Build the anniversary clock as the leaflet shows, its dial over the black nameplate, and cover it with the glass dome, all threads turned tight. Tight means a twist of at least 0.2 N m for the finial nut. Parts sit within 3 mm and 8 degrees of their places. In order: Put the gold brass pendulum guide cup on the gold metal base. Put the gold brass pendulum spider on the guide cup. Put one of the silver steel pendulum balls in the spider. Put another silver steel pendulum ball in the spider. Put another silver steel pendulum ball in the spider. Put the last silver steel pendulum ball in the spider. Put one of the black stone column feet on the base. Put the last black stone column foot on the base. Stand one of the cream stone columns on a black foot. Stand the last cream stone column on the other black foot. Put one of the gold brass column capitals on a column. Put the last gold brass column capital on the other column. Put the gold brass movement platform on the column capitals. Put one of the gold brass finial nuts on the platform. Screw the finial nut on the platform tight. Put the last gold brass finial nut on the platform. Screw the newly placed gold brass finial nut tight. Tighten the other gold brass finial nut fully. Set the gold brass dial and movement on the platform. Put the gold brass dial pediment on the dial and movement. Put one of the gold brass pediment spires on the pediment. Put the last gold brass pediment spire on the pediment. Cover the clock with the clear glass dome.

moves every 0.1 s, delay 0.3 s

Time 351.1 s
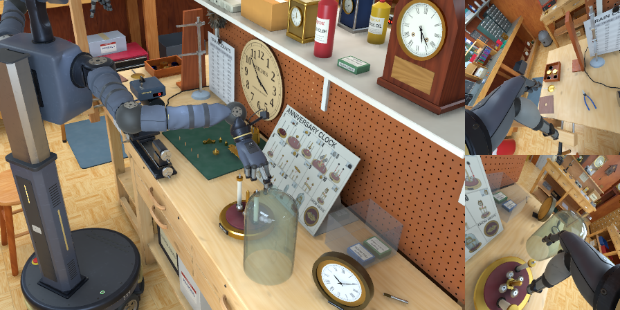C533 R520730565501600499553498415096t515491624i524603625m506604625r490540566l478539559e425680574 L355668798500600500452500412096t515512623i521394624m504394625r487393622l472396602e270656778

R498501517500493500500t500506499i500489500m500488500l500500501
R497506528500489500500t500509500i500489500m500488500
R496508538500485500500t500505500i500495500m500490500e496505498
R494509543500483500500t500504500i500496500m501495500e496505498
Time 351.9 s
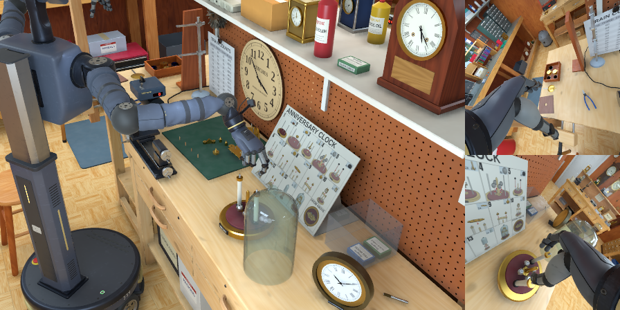C533 R517730585502600498575497433060t515510625i524585625m506585625r490540566l479539559e422680572 L355668798500600500452500412096t515512623i521394624m504394625r487393622l472396602e270656778

R495510546500481500500t500498500i501500500m500499500r500500501l500500501
R494511545500482500500i501500500
R494511545501482500500i500501500e509504505
R494512546501482500500e512504507
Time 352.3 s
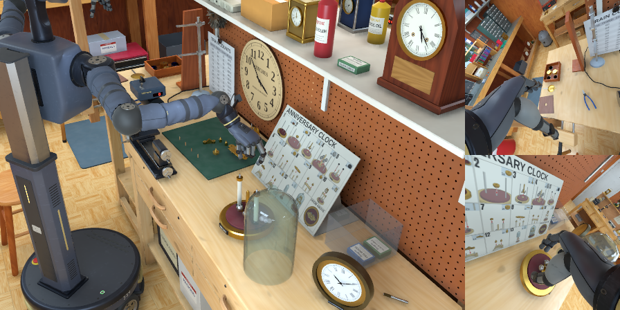C533 R515735605502600499590498457055t515512625i524582626m506582625r490540566l479539559e423681572 L355668798500600500452500412096t515512623i521394624m504394625r487393622l472396602e270655778

R494512545500482500500e513503508
R495512545500482500500
R495512545501482500500
R494512545500482501500
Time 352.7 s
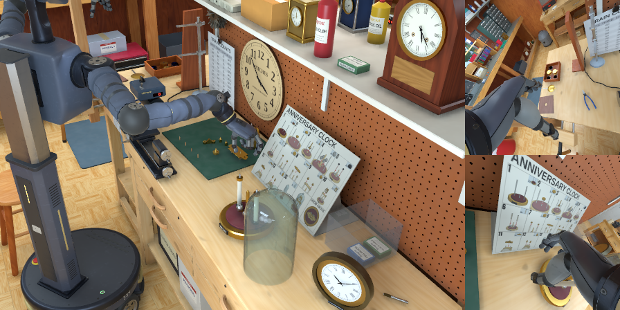C533 R512740626502600499599498483057t515511625i524583626m506583625r490540566l478539560e427682575 L355668798500600500452500412096t515512623i521394624m504394625r487393622l472396602e270656778

R494512546500482500500
R495513546501482500500e519501514
R495513545501482500500
R495512544500482500500
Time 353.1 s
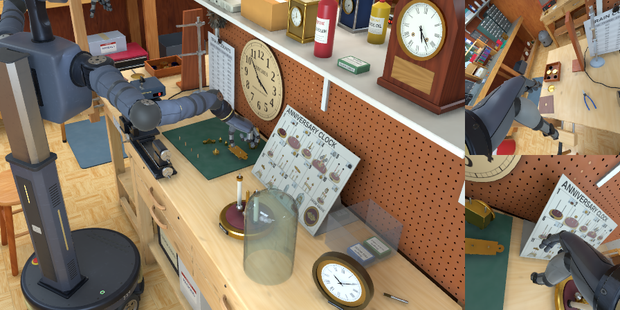C533 R510746646502600500599498511057t515511625i524583626m506583625r490540567l478539560e435681580 L355668798500600500452500412096t515512623i521394624m504394625r487393622l472396602e270655778

R495512542500483500500
R495510534500486500500
R496508526500490500500
R498510518501493500500
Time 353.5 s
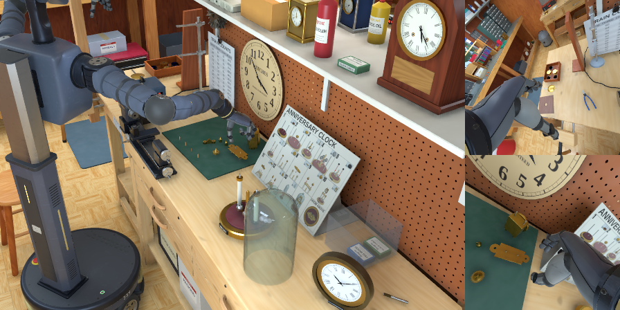C533 R508752666502600500592498538057t515511625i524583626m506583625r490540567l478539560e444681588 L355668798500600500452500412096t515512623i521394624m504394625r487393622l472396602e270656778

R499514512501495500500
R499516506
R499517503500499500500
R500518500
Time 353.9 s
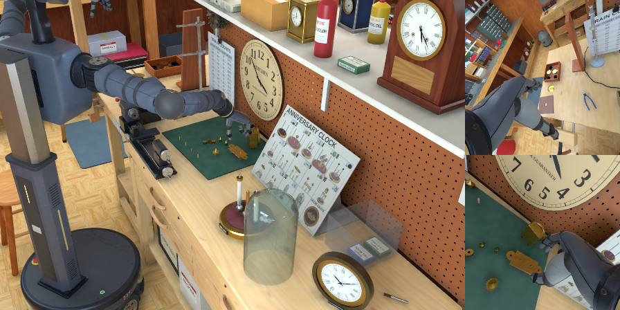C533 R507756677502600501586498551057t515511625i524583626m506583625r490540567l478539560e451680595 L355668798500600500452500412096t515512623i521394624m504394625r487393622l472396602e270656778

R500517500
R500510500
hold
hold
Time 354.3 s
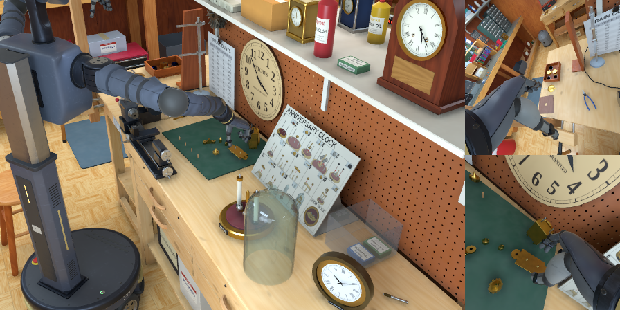C533 R506764678501600501585498553057t515511625i524583626m506583625r490540567l478539560e454680599 L355668798500600500452500412096t515512623i521394624m504394625r487393622l472396602e270656778

hold
hold
R500506500
R500512500
R500515500
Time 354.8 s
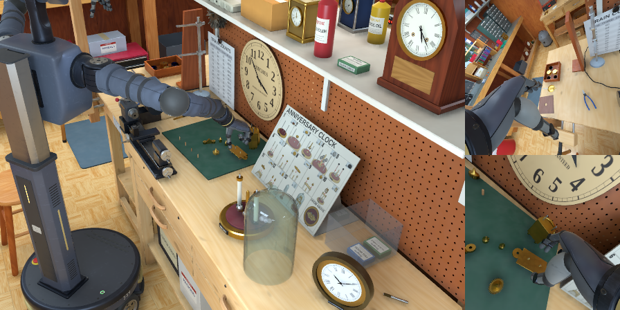C533 R506766678501600501585498553057t515511625i524583626m506583625r490540567l478539560e455680600 L355668798500600500452500412096t515512623i521394624m504394625r487393622l472396602e270656778

R501516499
R500514500
R499511499
R500506500
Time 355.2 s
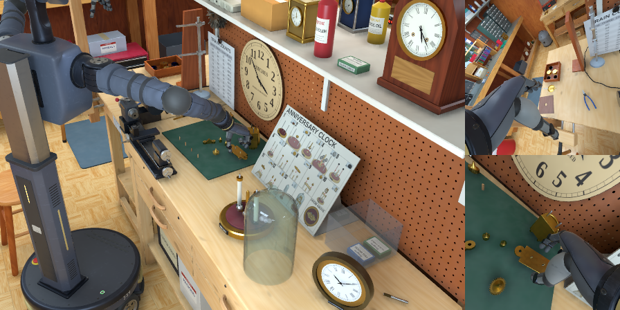C533 R506771678501600501585498552057t515511625i524583626m506583625r490540567l478539560e456680602 L355668798500600500452500412096t515512623i521394624m504394625r487393622l472396602e270656778

hold
hold
Rt500504500i500496500m500496500
Rt500511500i500488500m500489500
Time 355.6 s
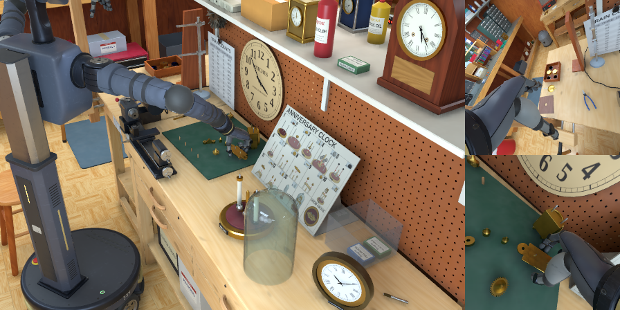C533 R507775678501600501585498553057t515511625i524583626m506583625r490540567l478539560e458681605 L355668798500600500452500412096t515512623i521394624m504394625r487393622l472396602e270656778

Rt500504500i500499500m500498500r500500499l500500499
Ri500498500m500498500
Rt500504500i500496500m500499500
Rt500504500i500494500m500499500l501500500
Rt500505500i500495500
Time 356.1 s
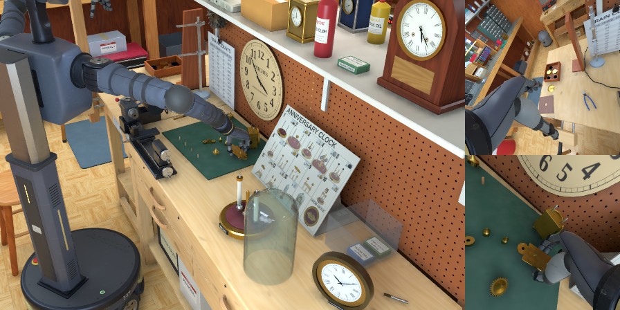C533 R507775678502600501585498553043t515518625i524576626m506576626r490540566l478539560e458681605 L355668798500600500452500412096t515512623i521394624m504394625r487393622l472396602e270656778

Rt500502499i500497499m500498499
Rt500507499i499495499m500496499r500500499l500500499
Rt501511498i499493499m500494499r500500497l500500497
Rt501512498i499494499m500495499
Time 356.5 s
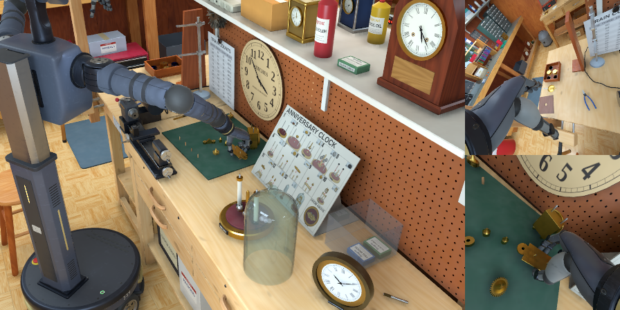C533 R507775678501600501585498552042t515518625i524575626m506576626r490540566l479539559e458681605 L355668798500600500452500412096t515512623i521394624m504394625r487393622l472396602e270656778

R500498500t501512498i499493499m500494499r500500497
R500494500t501512498r500500497l501501498
R500489500l501501498
R499486500r500500497l501501498
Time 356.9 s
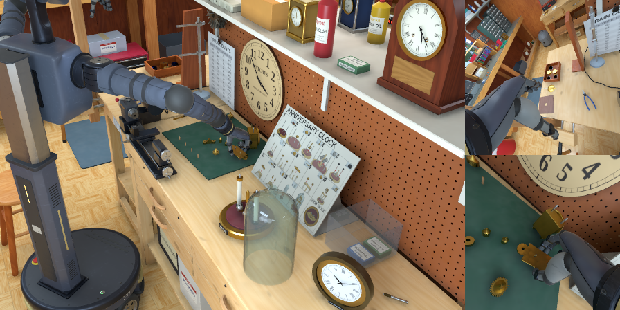C533 R507775678501600501585498552040t515519624i524574626m506574625r490540563l479539557e458681605 L355668798500600500452500412096t515512623i521394624m504394625r487393622l472396602e270656778

R499485500r500500497l500500498
R499486500
R500491501r500501498l500500498
hold
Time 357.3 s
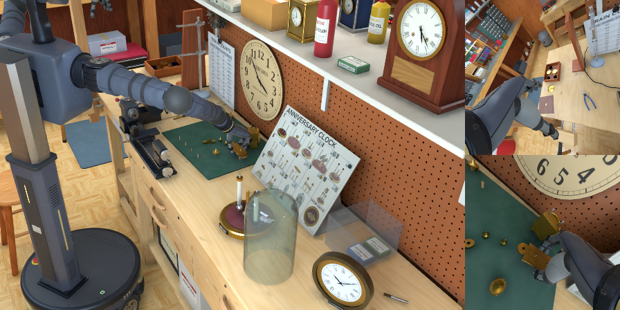C533 R506771678502600501585498552039t515519624i523573626m506574625r490540560l479540554e456680602 L355668798500600500452500412096t515512623i521394624m504394625r487393622l472396602e270656778

hold
Rr499501499l500501499
R499498499
R499493500
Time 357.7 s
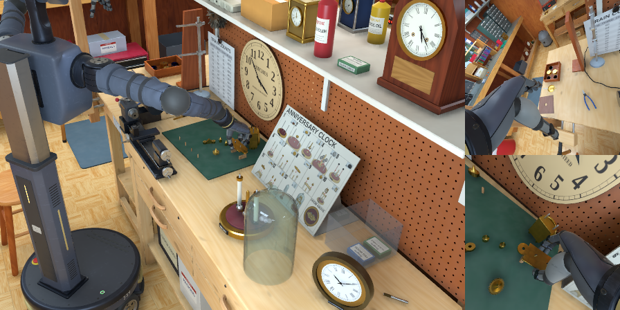C533 R507768678502600501585498553039t515519624i523573626m506574625r491541558l479540552e455680601 L355668798500600500452500412096t515512623i521394624m504394625r487393622l472396602e270656778

R500488500i500493499r500501499l500501499
R500484498
R500484494
R501487488
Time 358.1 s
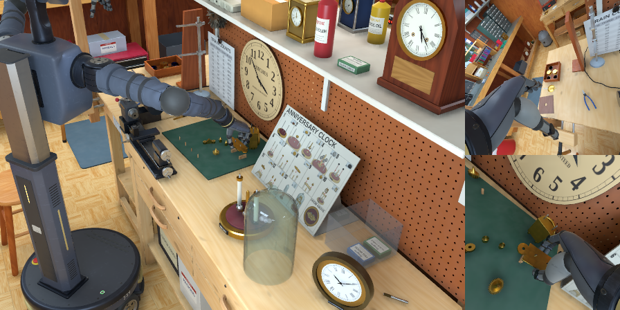C533 R506766678501600501585498552039t515519624i523573626m506574625r490542557l478541551e455680600 L355668798500600500452500412096t515512623i521394624m504394625r487393622l472396602e270656778

R501489481
R502487469
R502484458
R502481452e470495470
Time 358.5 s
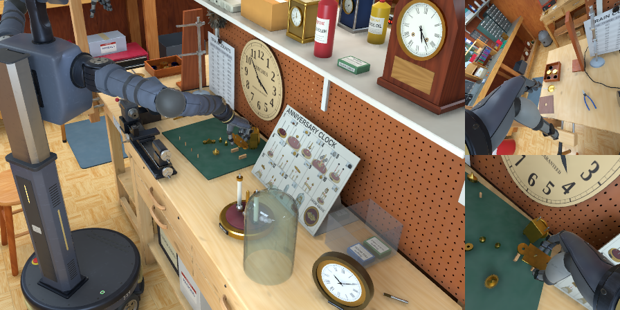C533 R507759673502600501585498552039t515519624i524573626m507574625r490542556l478542551e450679594 L355668798500600500452500412096t515512623i521394624m504394625r487393622l472396602e270656778

R503480450e468493473
R503481450e470490477
R503482450e471490480
R503482451e473493483
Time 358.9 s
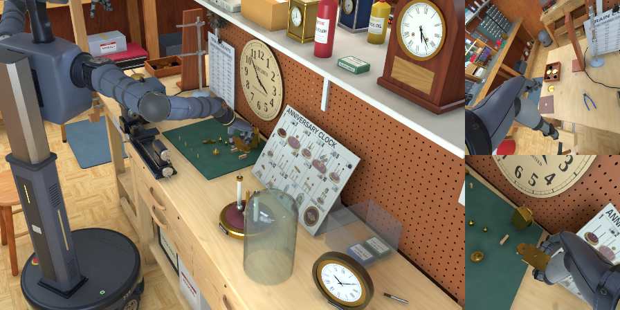C533 R508753655502600501585498552039t515519624i524573626m507574625r490542556l478542551e441677585 L355668798500600500452500412096t515512623i521394624m504394625r487393622l472396602e270656778

R503481450499500499500e472496484
R504481449e473499486
R503482449e478506489
R503482450e481509491
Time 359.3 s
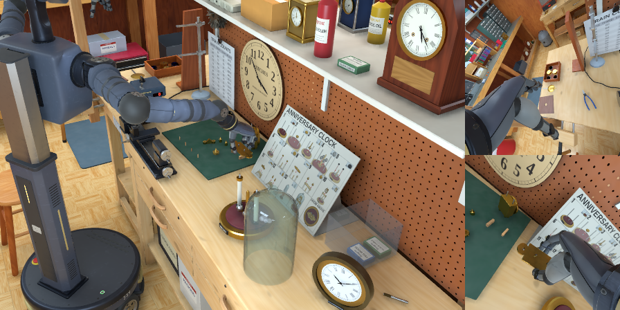C533 R509745633502600501585498552039t515519624i524573626m507574625r490542556l478542551e428673575 L355668798500600500452500412096t515512623i521394624m504394625r487393622l472396602e270656778

R503483450e483506493
R503484449
R503483450
R504483450
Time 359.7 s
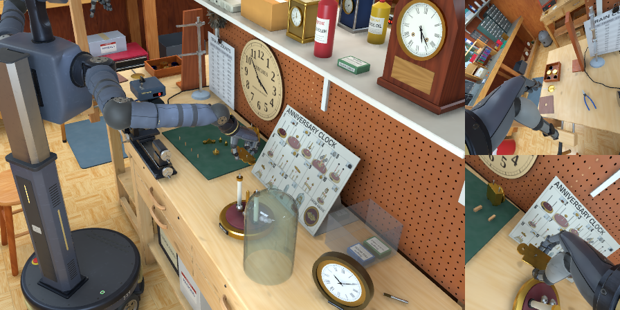C533 R511737611502600501585498552039t515519624i524573626m507574625r490542556l478542551e418675570 L355668798500600500452500412096t515512623i521394624m504394625r487393622l472396602e270655778

R503484452
R502488461
R502492471
R502498480
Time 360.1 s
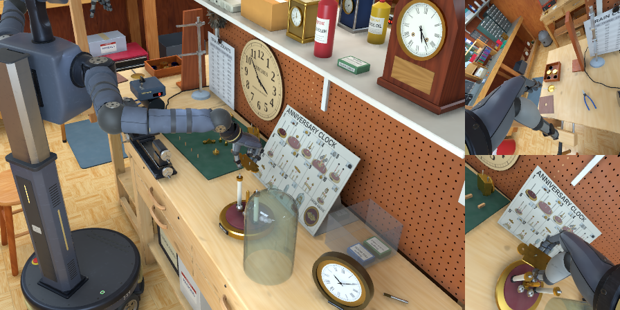C533 R512730588503600501585497552039t515519624i524573626m507574625r490542556l478542551e413678568 L355668798500600500452500412096t515512623i521394624m504394625r487393622l472396602e270656778

R501504487
R500512493
R500516497
R500517499
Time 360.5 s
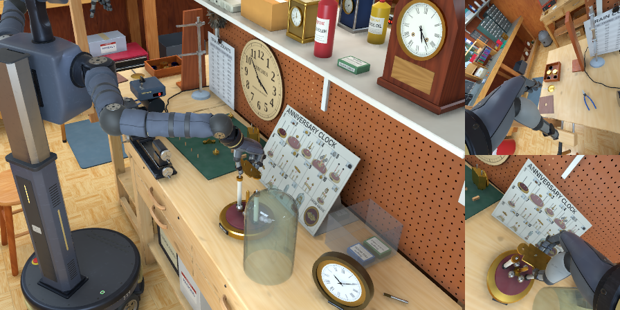C533 R513728576503600501585497552039t515519624i524573626m507574625r490542556l478542551e414680569 L355668798500600500452500412096t515512623i521394624m504394625r487393622l472396602e270656778

R500516500
R500510501
hold
hold
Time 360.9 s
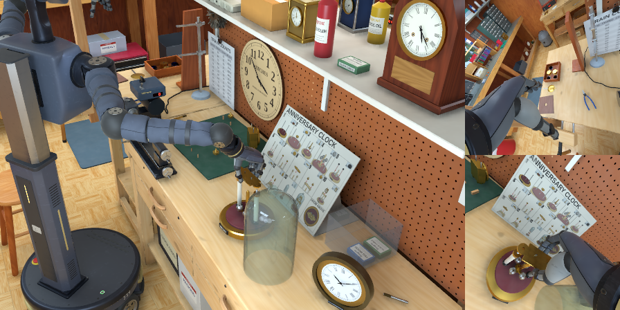C533 R513735575502600500585498552039t515519624i524573626m507574625r490542556l478542551e415683569 L355668798500600500452500412096t515512623i521394624m504394625r487393622l472396602e270656778

hold
Rt502512498m499494498r500501500
R499499500500499499500
R499501500
R500502500
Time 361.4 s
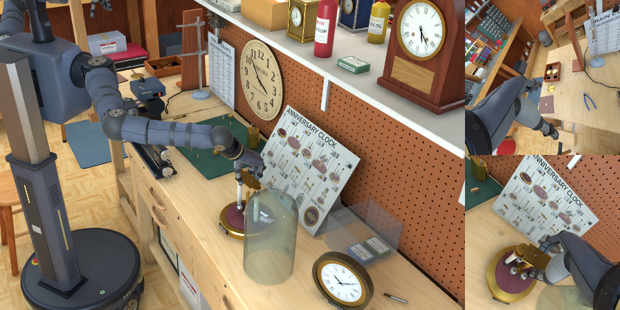C533 R513737575503600500585498552039t515519624i524573626m507574625r490542556l478542551e415684569 L355668798500600500452500412096t515512623i521394624m504394625r487393622l472396602e270656778

R500502500
R500502500
R500502500
R500502500
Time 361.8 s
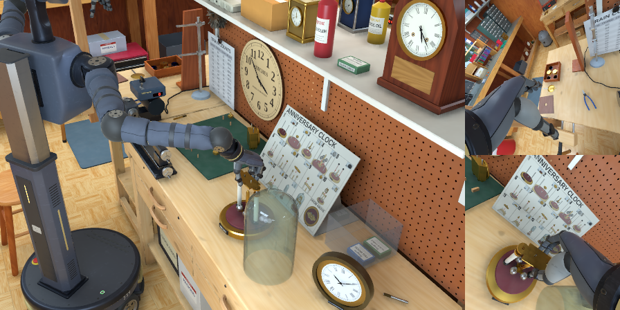C533 R513737575503600500585497553039t516519624i524573626m506573625r490543556l478542551e415685569 L355668798500600500452500412096t515512623i521394624m504394625r487393622l472396602e270656778

R499502500
R499502500
hold
hold
